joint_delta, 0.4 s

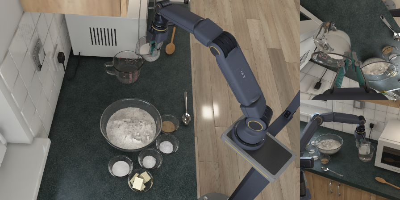R joints -19 35 -26 72 23 75 85, 613 57 202, 5 13 -99, -100 6 -4, 8. Camera -53 741 1182, 41 -42 -81, -68 -74 4

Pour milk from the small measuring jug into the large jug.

R481533458458514498557492
